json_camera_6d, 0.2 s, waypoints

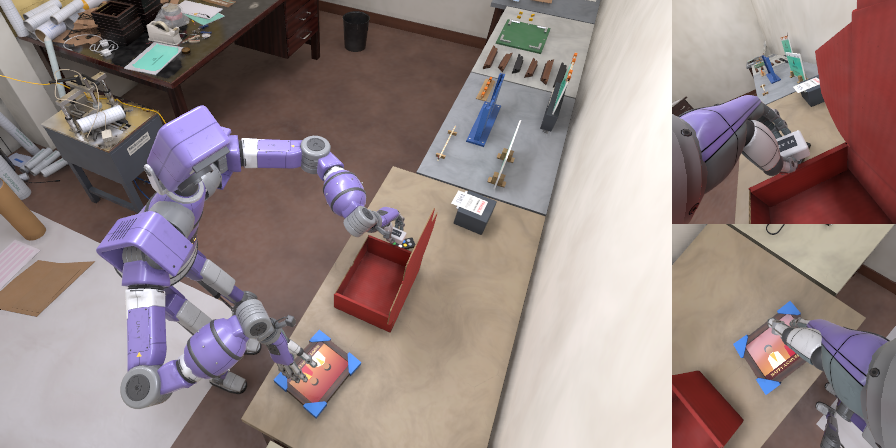R -89 323 1207, 48 -2 88, -2 100 3, 41, tips 69 88 86, 34 139 102, 5 149 107, -22 140 103. L 193 30 1439, 33 59 74, -48 78 -40, 36, tips 15 -20 124, 24 -71 126, 6 -71 125, -10 -43 55. Base. Camera 1269, 1 -64 -77
{"right": {"position": [-0.089, 0.323, 1.207], "rotation": [0.876, 0.030, -0.482, -0.017, 0.999, 0.030], "gripper": 0.041, "thumb": [0.069, 0.088, 0.086], "index": [0.034, 0.139, 0.102], "middle": [0.005, 0.149, 0.107], "ring": [-0.022, 0.140, 0.103]}, "left": {"position": [0.193, 0.030, 1.439], "rotation": [0.812, 0.225, -0.539, -0.483, 0.777, -0.403], "gripper": 0.036, "thumb": [0.015, -0.020, 0.124], "index": [0.024, -0.071, 0.126], "middle": [0.006, -0.071, 0.125], "ring": [-0.010, -0.043, 0.055]}, "base": [0.000, 0.000, 0.000]}

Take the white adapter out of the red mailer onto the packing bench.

{"right": {"position": [-0.089, 0.323, 1.207], "rotation": [0.875, 0.031, -0.483, -0.019, 0.999, 0.030], "gripper": 0.041, "thumb": [0.068, 0.088, 0.086], "index": [0.034, 0.139, 0.102], "middle": [0.006, 0.149, 0.107], "ring": [-0.022, 0.140, 0.102]}, "left": {"position": [0.190, -0.005, 1.482], "rotation": [0.812, 0.227, -0.538, -0.483, 0.777, -0.403], "gripper": 0.021, "thumb": [0.017, -0.034, 0.122], "index": [0.022, -0.064, 0.123], "middle": [0.006, -0.065, 0.123], "ring": [-0.010, -0.042, 0.056]}, "base": [0.000, 0.000, 0.000]}
